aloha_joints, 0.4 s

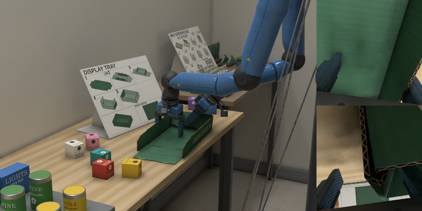R joints -36 -13 95 -31 -54 54, 432 -75 33, 64 -6 -77, 10 100 1, 94. L joints -15 9 78 9 -81 -84, 485 68 21, 7 -18 -98, 99 -13 9, 90. Torso joints 782. Base. Camera -61 1821 653, 31 -91 -27, -95 -32 0
[-0.270, 0.152, 1.366, 0.154, -1.406, -1.459, 0.95, -0.626, -0.235, 1.666, -0.546, -0.945, 0.943, 1.00, 0.782, 0.000, 0.000, 0.000]

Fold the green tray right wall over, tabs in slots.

[-0.268, 0.131, 1.342, 0.160, -1.328, -1.473, 0.96, -0.649, -0.214, 1.638, -0.575, -0.963, 0.979, 0.57, 0.781, 0.000, 0.000, 0.000]
